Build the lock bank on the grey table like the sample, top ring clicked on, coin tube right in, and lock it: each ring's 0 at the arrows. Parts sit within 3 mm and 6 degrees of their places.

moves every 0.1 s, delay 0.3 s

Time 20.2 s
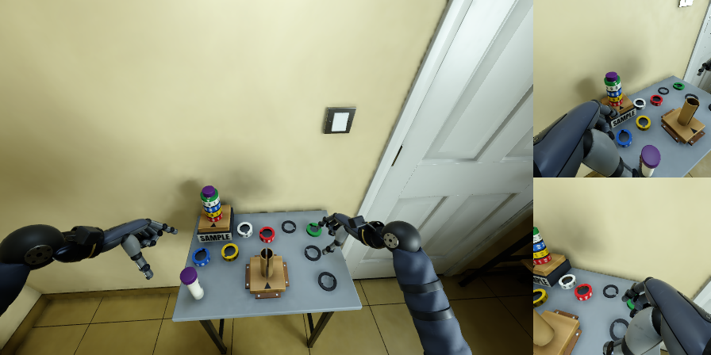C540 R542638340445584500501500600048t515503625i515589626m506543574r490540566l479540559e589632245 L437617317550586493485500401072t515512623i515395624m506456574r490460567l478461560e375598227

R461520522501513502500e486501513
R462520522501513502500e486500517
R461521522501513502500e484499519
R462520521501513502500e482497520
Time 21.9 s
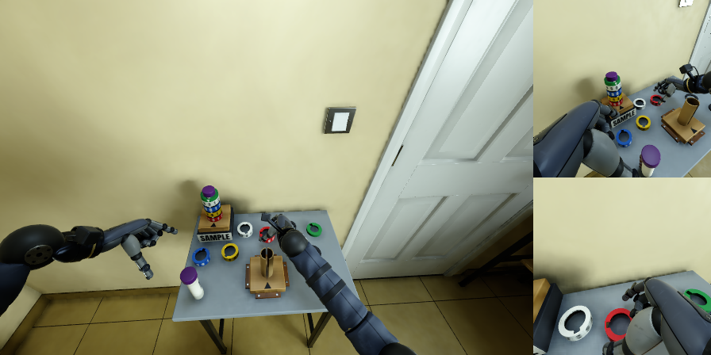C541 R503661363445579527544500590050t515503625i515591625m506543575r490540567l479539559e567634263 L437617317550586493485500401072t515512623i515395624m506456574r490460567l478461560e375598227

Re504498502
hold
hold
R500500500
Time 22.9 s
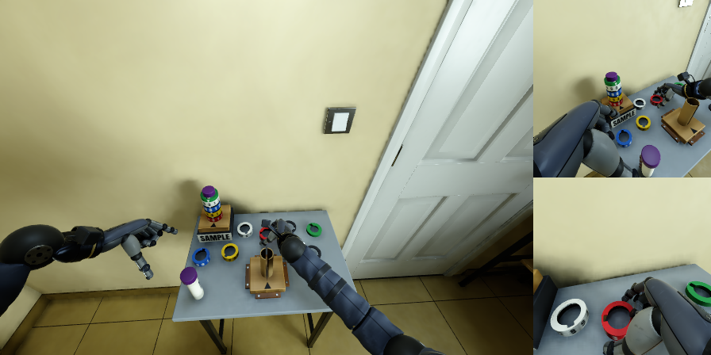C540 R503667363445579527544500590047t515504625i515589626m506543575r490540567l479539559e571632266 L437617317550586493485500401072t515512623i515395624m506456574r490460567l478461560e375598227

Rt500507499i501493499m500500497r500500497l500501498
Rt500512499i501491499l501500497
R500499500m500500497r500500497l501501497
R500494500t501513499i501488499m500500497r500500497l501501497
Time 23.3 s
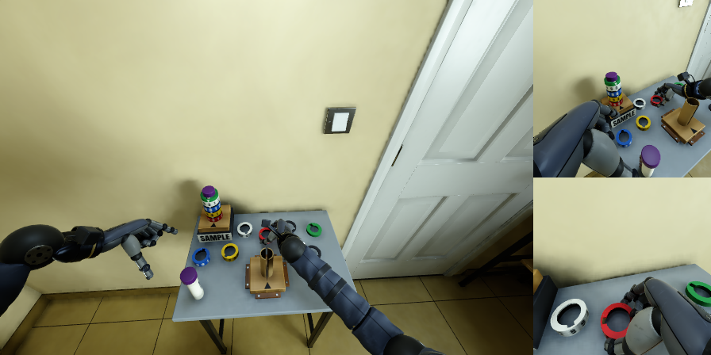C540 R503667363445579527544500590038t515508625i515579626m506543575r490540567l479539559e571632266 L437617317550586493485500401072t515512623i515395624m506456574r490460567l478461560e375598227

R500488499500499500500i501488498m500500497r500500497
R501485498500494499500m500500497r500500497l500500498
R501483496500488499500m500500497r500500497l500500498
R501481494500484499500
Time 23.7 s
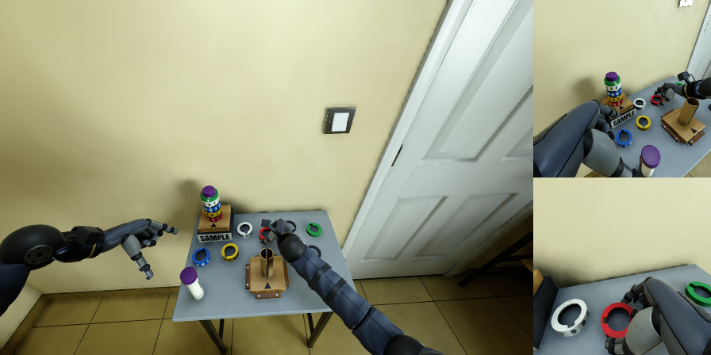C541 R503666363445579527544500590036t515511624i515579626m506543570r490540562l479540556e571632266 L437617317550586493485500401072t515512623i515395624m506456574r490460567l478461560e375598227

R500479494500483499500m500500497r500501497l500501498
R500478494500482499500
R500478493500482499500
R501478494500482499500m500501498r500501499l500501499
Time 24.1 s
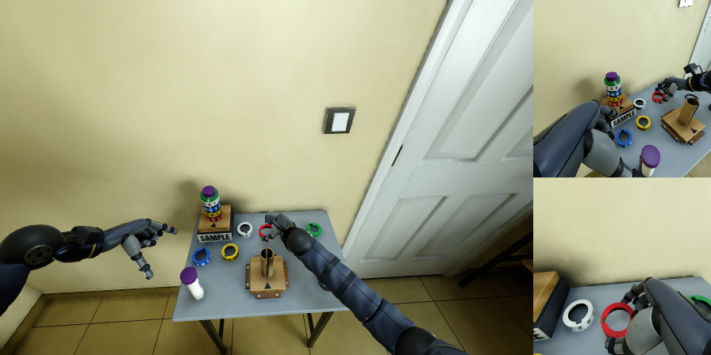C540 R503659361443580519530499595035t515511624i515578625m506543567r490540559l479540553e578629270 L437617317550586493485500401072t515512623i515395624m506456574r490460567l478461560e375598227

R500478494500482499500
R500478494500482499500e521476518
R500478494500482499500m500501499r499501499e519476518
R500478494501482499500e515478516
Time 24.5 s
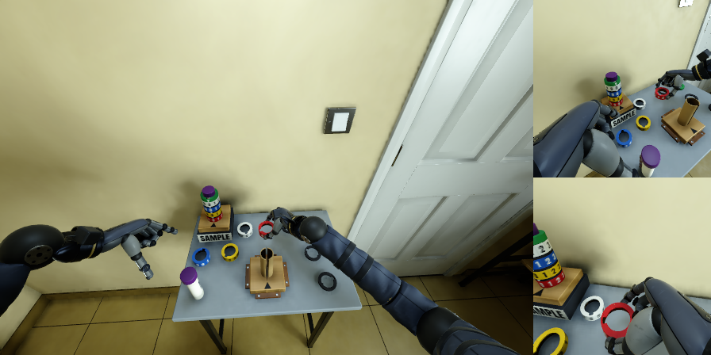C540 R503649358441581503503499600036t515511624i515578625m506544564r490541557l478541551e589621277 L437617317550586493485500401072t515512623i515395624m506456574r490460567l478461560e375598227

R499479493501482499500e511480515
R499479493500483500500
R500481492500483500500
R499484489501482499500
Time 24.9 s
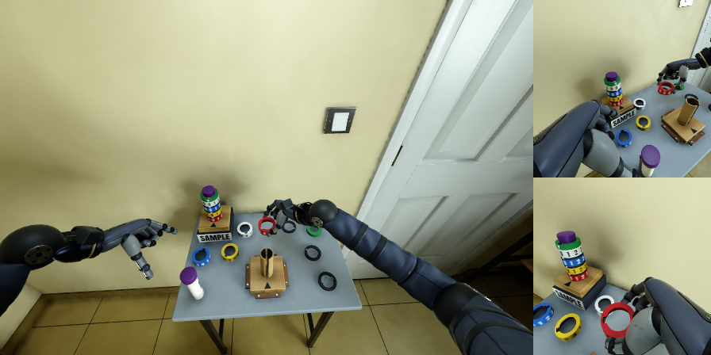C541 R503639354444582488476498597036t515511624i515578625m506545562r490542556l478542551e597611284 L437617317550586493485500401072t515512623i515395624m506456574r490460567l478461560e375598227

R499488487501482499500
R499492484500482499500
R499494482501482500500
R498497480501482500500
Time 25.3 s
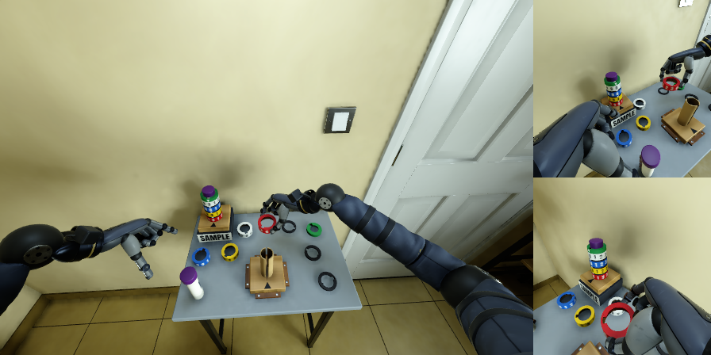C541 R502632351449583476454497589036t515511624i515578625m506545562r490542556l478542551e599604290 L437617317550586493485500401072t515512623i515395624m506456574r490460567l478461560e375598227

R498499479501483500500
R498500478501483500500
R499500478501482499500
R499500478501482499500
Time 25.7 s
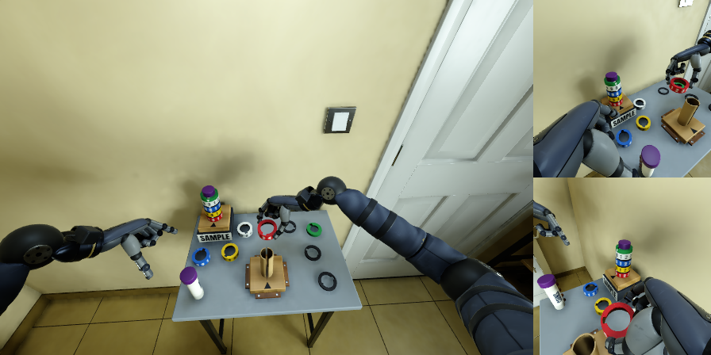C541 R502628343458584465431496573036t515511624i515578625m506545562r490542556l478542551e599602291 L437617317550586493485500401072t515512623i515395624m506456574r490460567l478461560e375598227

R498500479501483500500
R498503483500487500500
R499505488500491500500
R500504493500495500500
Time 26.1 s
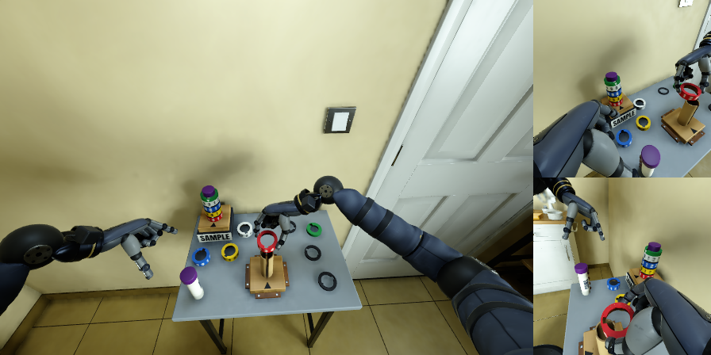C540 R502628331471585456413496548036t515511624i515578625m506545562r490542556l478542551e598602292 L437617317550586493485500401072t515512623i515395624m506456574r490460567l478461560e375598227

hold
hold
hold
R500500502500501500500
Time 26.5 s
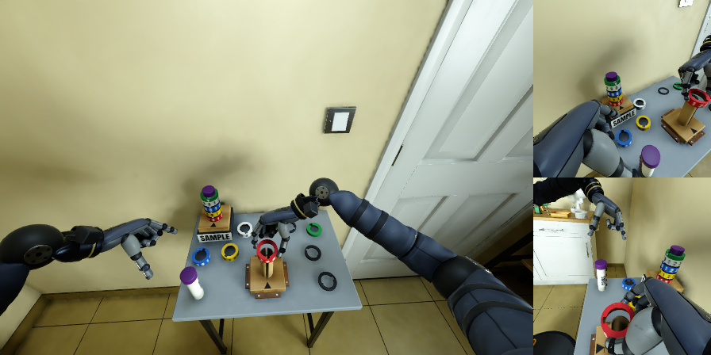C540 R502630326478585453406495535036t515511624i515578625m506545562r490542556l478542551e596603293 L437617317550586493485500401072t515512623i515395624m506456574r490460567l478461560e375598227

R500500504500502500500
R500504503
R500509501
R500512499
R500512499
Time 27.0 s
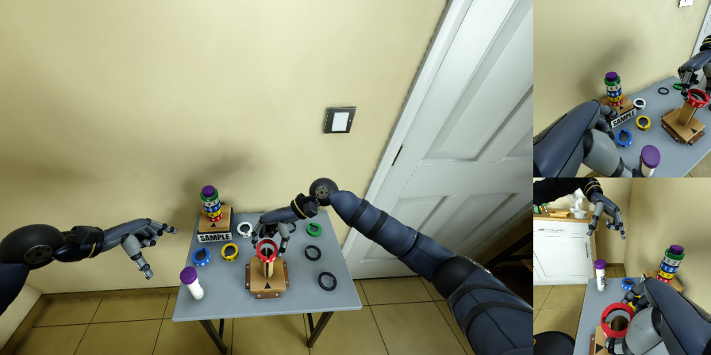C540 R502630326477585453407495536036t515511624i515578625m506545562r490542556l478542551e596603293 L437617317550586493485500401072t515512623i515395624m506456574r490460567l478461560e375598227

R500509500
R500506501
R500503502
R500501502
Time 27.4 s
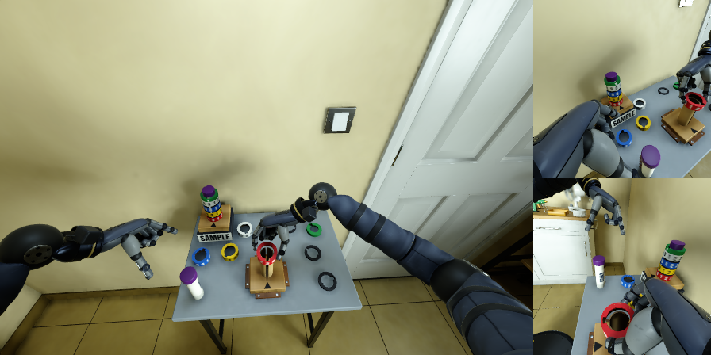C540 R502635327477585453407495536036t515511624i515578625m506545562r490542556l478542551e596605292 L437617317550586493485500401072t515512623i515395624m506456574r490460567l478461560e375598227

R499501501499500500500
R499502501496500500500
R500502501494500500500
R501502501494500500500
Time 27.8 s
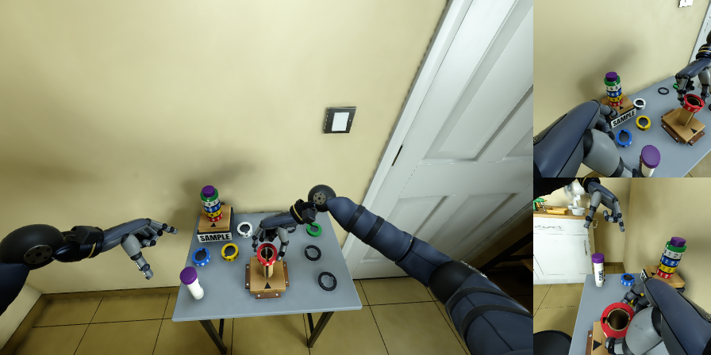C541 R502636327477585453407495536036t515511624i515578625m506545562r490542556l478542551e595605292 L437617317550586493485500401072t515512623i515395624m506456574r490460567l478461560e375598227

R501502500495500500500
R500502500496500500500
R500501500497500500500
hold
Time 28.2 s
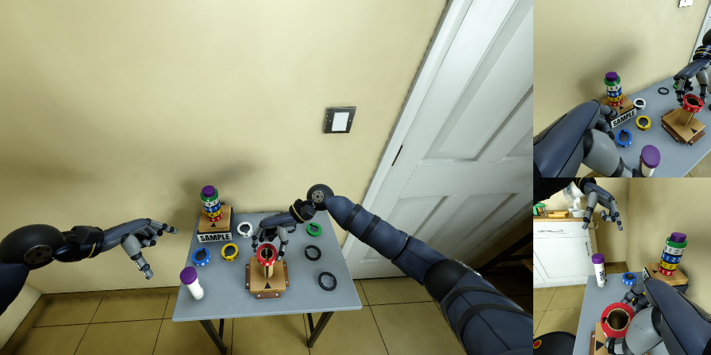C540 R502637327477582447407498537036t515511624i515578625m506545562r490542556l478542551e593606293 L437617317550586493485500401072t515512623i515395624m506456574r490460567l478461560e375598227

R500500500
hold
R500501500
R500506500501501499500
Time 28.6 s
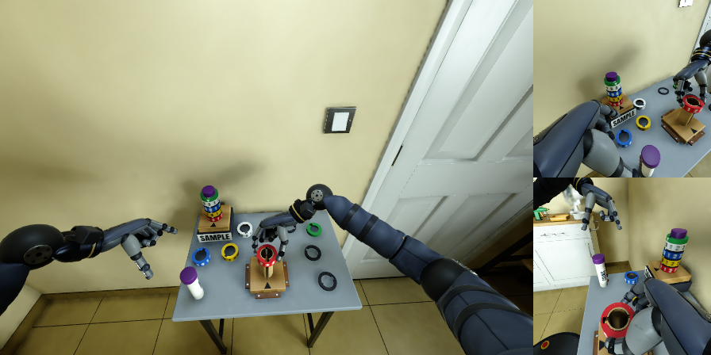C540 R502638327477579443407500537036t515511624i515578625m506545562r490542556l478542551e592606293 L437617317550586493485500401072t515512623i515395624m506456574r490460567l478461560e375598227

R500512499502501499500
R500519499e500503497
R500526500
R500528500
R500528500
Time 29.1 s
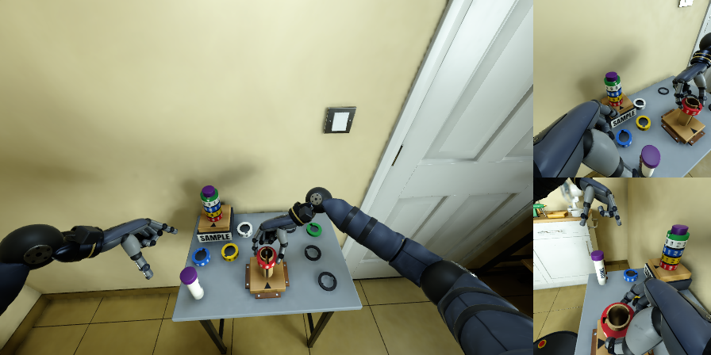C540 R501641327478580444407500537036t515511624i515578625m506545562r490542556l478542551e592607292 L437617317550586493485500401072t515512623i515395624m506456574r490460567l478461560e375598227

R500528500
R500527500
R501518500
R500508500
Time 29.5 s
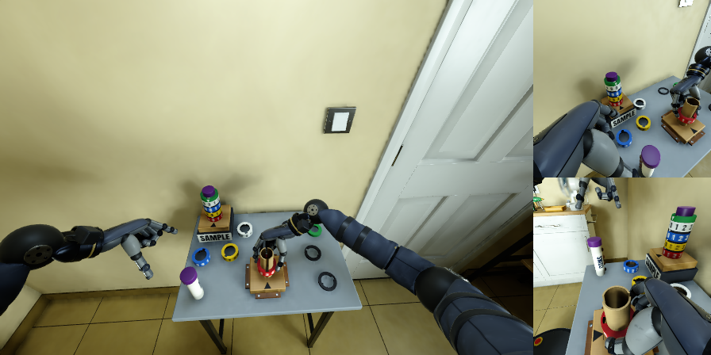C541 R501654327478580444407500537036t515511624i515578625m506545562r490542556l478542551e590610290 L437617317550586493485500401072t515512623i515395624m506456574r490460567l478461560e375598227

hold
hold
hold
Rt501506500i500494500 Lt500492501i500509501
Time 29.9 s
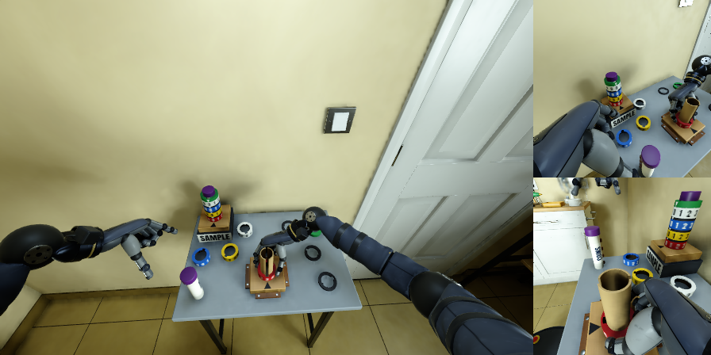C541 R501661327477580444407500537036t515511624i515578625m506545562r490542556l478542551e588613289 L437617317550586493485500401072t515512623i515395624m506456574r490460567l478461560e375598227

Rt501500500i500499500 Lt500488501
Rt500498500i500501500 Lt500491501i500508501
Rt499497500i500502500 Lt500494500i500506500
Rt499497500i500504500 Li500505501r500500499
Rt499493500i500510500m500499503r500499502l500499501 Lt500487501i500513501m500500498r500500498l501499498
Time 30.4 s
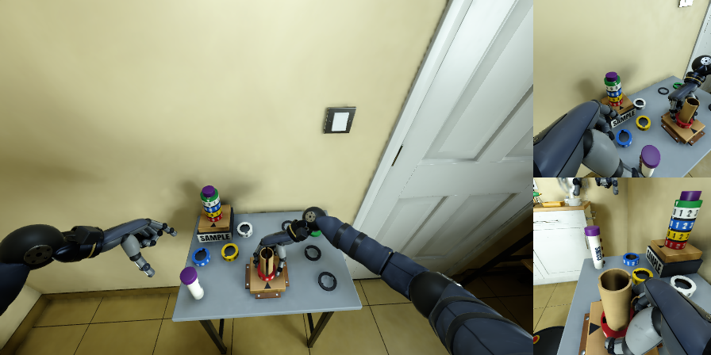C540 R501661327478580444407500537037t516510625i515579625m506545562r490542556l478542551e588613289 L437617317550586493485500401060t515505624i515403625m506456574r490460567l478461560e375598227

Rt500494500i500510500m500499506r501497503l500500503 Lt500495500i500505500m500500499r500500499l501500500
Rt500497500r500499506l500499503 Lt500501500i500497500m500500501l500500501
Rm500500506r500500504l501498506 Li500493499m500500501r500500501
Ri500501500m500500506r500500503
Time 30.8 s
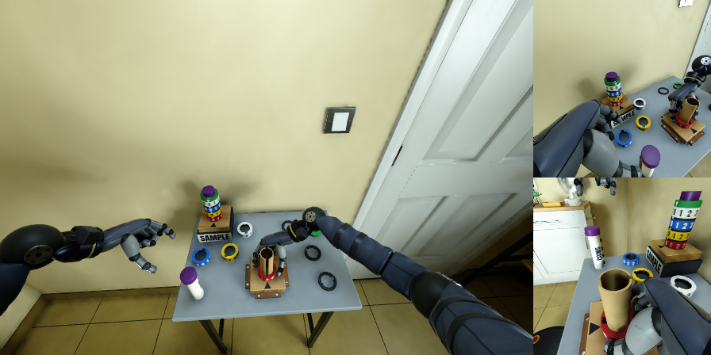C540 R501661327478580444407500537045t515505625i515585625m506545563r490542556l478542551e588613289 L437617317550586493485500401048t515496625i515411626m506456574r490460566l479461559e375598227

Rm500499505r500500502l500500503 L508504505500499500500
Rr500500502l500500502 L521510514499498500500
R501499502m500500501r500500502 L532516522499497499500e520527529
R502496504r500500502 L538519526500496498500e529534531
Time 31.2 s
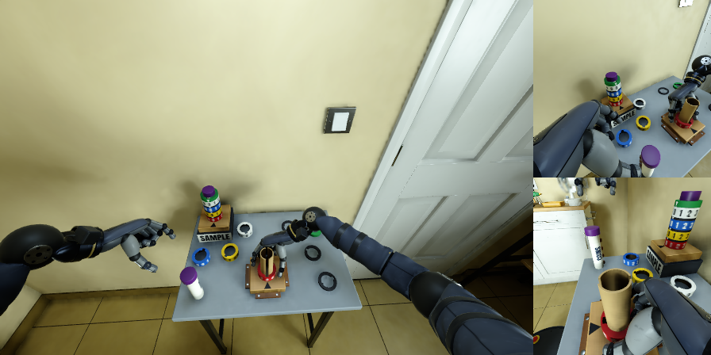C540 R501661327478580444407500537051t515502625i515591625m506544571r490540562l478539557e588613289 L437617317550586493485500401049t515497625i515409625m506456574r490460566l479461560e375598227

R503492506r500500502 L541519527500495498500
R504487509 L541519526500495498500
R508481508501503500500 L541519526501496499500
R514476503501509499500 L541520527501496499500
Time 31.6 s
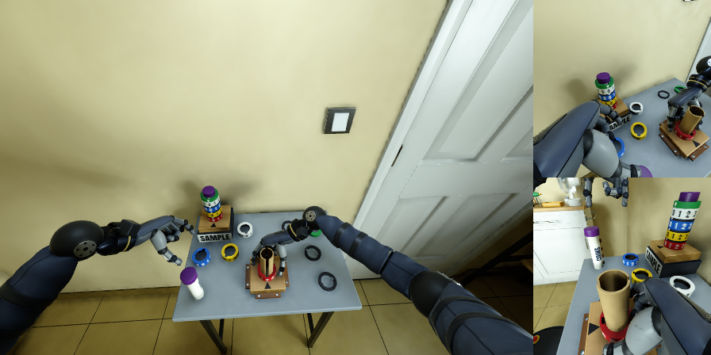C541 R502660328478580444407500537051t515502625i515592625m506544574r490540565l478539559e588612289 L449624325552585494489499401050t515497625i515409625m506456574r490460566l478461560e383609238

R520472498501514499500 L541520527500495498500
R523468496502516499500 L541520526500495498500
R524466496502517499500 L541520526501495498500
R524466496501518499500e537480482 L540520526501495498500
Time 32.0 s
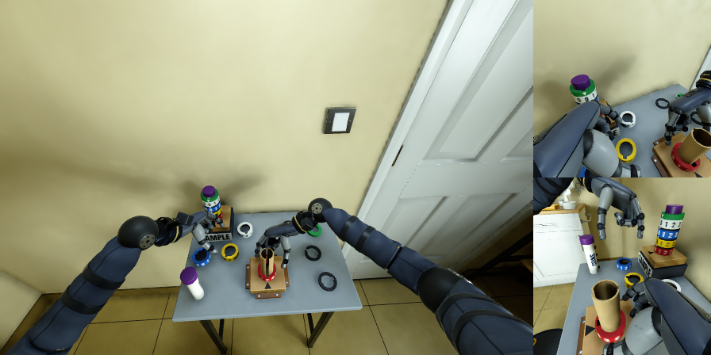C541 R506652331475581447410500543051t515502625i515592625m506544574r490540566l478539559e593609289 L468632338554584497496499400050t515497625i515409625m506456574r490460566l478461560e399620251

R525469496501517499500e535478482 L539520526500495498500
R527473497501517499500 L540520527501495499500
R530478496501517499500 L541521527501495499500e536500520
R533484495501517498500 L541521526500496498500e525491525
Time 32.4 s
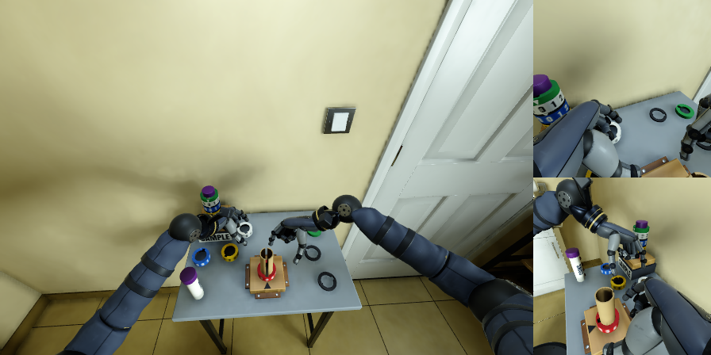C540 R514639330465583456422500563051t515502625i515592625m506544574r490540566l478539559e610602281 L484640348556583500502499400050t515497625i515409625m506456574r490460566l478461560e416627261

R535489495501517498500 L539520527501495498500e525489526
R538494496501517498500 L538520527501495498500
R541498496500515498500 L536519524500496498500
R544499495500512499500 L530516519500496498500
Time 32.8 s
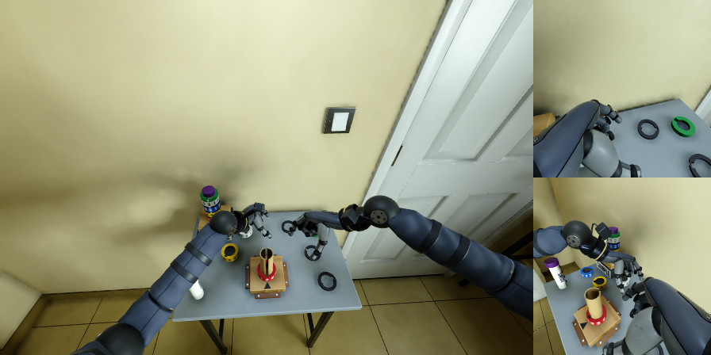C540 R529628329456585471444500583051t515502625i515592625m506544574r490540566l478539559e624592270 L504650362558581504508499400050t515497625i515409625m506456574r490460566l478461560e431626271

R545500495500510499500 L519511513e519492510
R545500495500508499500 L507505505e505495506
R542500496500505499500
R536500497
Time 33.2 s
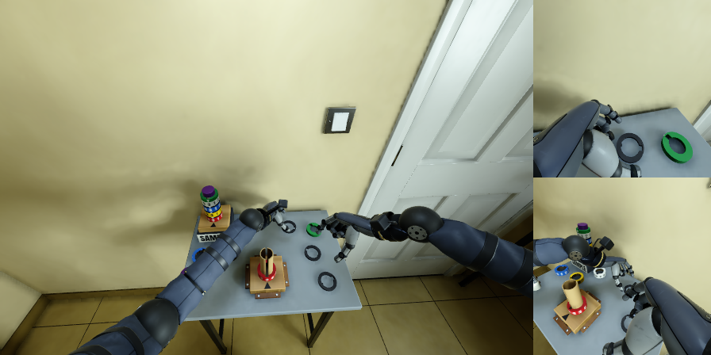C541 R547626327452586482465500594051t515502625i515592625m506544574r490540566l478539559e635578256 L520658373560579508514499401050t515497625i515409625m506456574r490460566l478461560e447622279

R525500498500500500500 L499500500500499500500
R511500500
hold
R499500500
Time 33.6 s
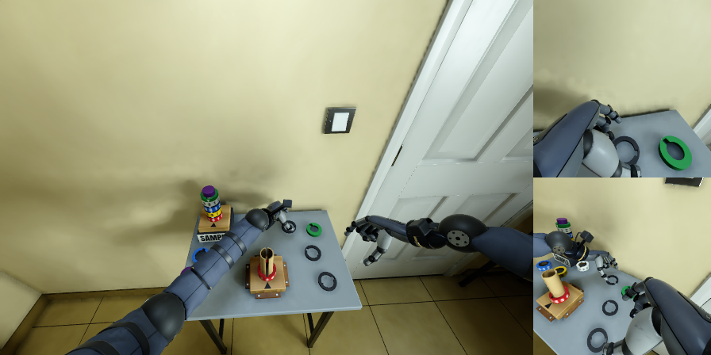C540 R564626326452587486473500596051t515502625i515592625m506544574r490540566l478539559e640560247 L523659374560579509515500401050t515497625i515409625m506456574r490460566l478461560e448621281

L499500500
hold
L500502500
L500511500e498498502
